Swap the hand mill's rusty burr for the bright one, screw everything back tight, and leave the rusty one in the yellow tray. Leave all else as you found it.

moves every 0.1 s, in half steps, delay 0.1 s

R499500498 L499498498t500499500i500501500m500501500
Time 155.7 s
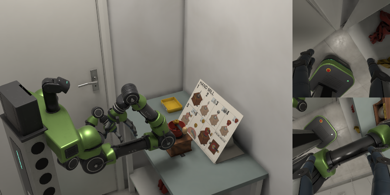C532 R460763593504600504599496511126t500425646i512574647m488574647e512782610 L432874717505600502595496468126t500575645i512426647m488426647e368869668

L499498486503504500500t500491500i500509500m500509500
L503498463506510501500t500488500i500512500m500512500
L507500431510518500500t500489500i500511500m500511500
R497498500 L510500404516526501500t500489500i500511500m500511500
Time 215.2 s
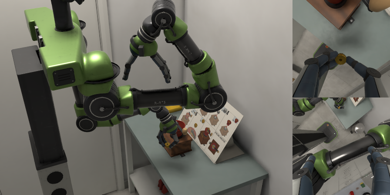C532 R496647521505600503598496482126t500425646i512574647m488574647e549668521 L517791603496600502585504447017t500518644i512484646m488484646e420754610

R496554501e500560503 L498556501e503556500
R496556501e500560503 L497556500e502556499
R496556501e498560501 L497556500e500556500
R497554500e498558501 L497554500e502556499
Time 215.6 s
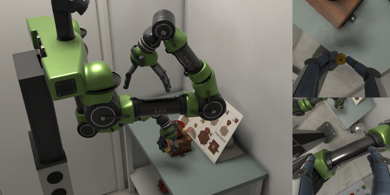C532 R496657521505600503598496482126t500425646i512574647m488574647e549677521 L517801603496600502585504447017t500518644i512484646m488484646e420763610

R497554500e498558501 L498554501e503556500
R497554500e500558503 L498552501e503556500
R496554501e500558503 L498552501e503556500
R497554502e500558503 L497552500e503556500
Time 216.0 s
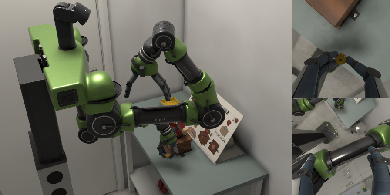C532 R496665521505600503598496482126t500425646i512574647m488574647e549685521 L517809603496600502585504447017t500518644i512484646m488484646e420772610

R497552502e500556503 L497552500e503556500
R497546500e501550502 L497546500e503556500
R497536500e500540500 L498536501e504550499
R497524500 L498522501e504534499
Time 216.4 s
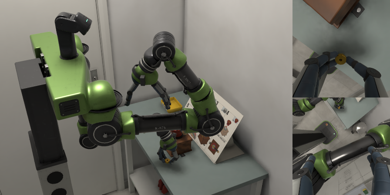C532 R496673521505600503598496482126t500425646i512574647m488574647e549693521 L517817603496600502585504447017t500518644i512484646m488484646e420781610

hold
R496504501 Lt500482493m500516493
hold
hold
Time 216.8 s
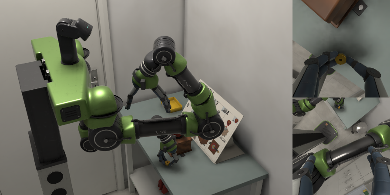C532 R496675521505600503598496482126t500425646i512574647m488574647e549695521 L517819603496600502585504447017t500519644i512484646m488484646e420783610

hold
L500508500
L500514500
L500518500
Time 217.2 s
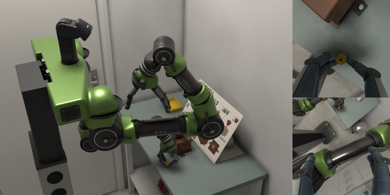C532 R496676521505600503598496482126t500425646i512574647m488574647e549695521 L518820603496600502585504447017t500519644i512484646m488484646e420783610

L498518501
L498514501
hold
hold
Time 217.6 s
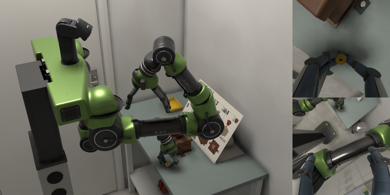C532 R496676521505600503598496482126t500425646i512574647m488574647e549695521 L518822603496600502585504447017t500519644i512484646m488484646e420783610

hold
Lt500491497i500508497m500508497
Lt500501500i500501500m500501500
Lt500502500i500499500m500499500
Lt500502500i500497500m500498500
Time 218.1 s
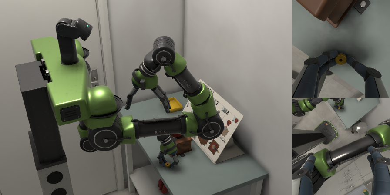C532 R496676521505600503598496482126t500425646i512574647m488574647e549695521 L518822603496600502585504447021t500521645i512482647m488482646e420783610

Lt500503500i500496500m500497500
Lt500503500m500497500
Lt500504501
Lt500504501
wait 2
L498470501500498500500t500506501i500496500m500497500
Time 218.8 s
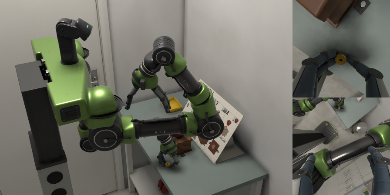C532 R496676521505600503598496482126t500425646i512574647m488574647e549695521 L518822603497600502585504447027t500523644i512479647m488479646e420783610

L500438500500496500500t500508501m500496500
L505400504503492500500t500504501
L511378509503488500500t500499500
L519368516503484500500
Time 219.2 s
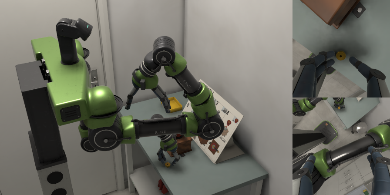C532 R496676521505600503598496482126t500425646i512574647m488574647e549695521 L518810603496600503587505450036t500529646i512475647m488475646e424783610

L527364520503482500500
L536368526503482500500
L542370531503482500500
L551376537503482500500
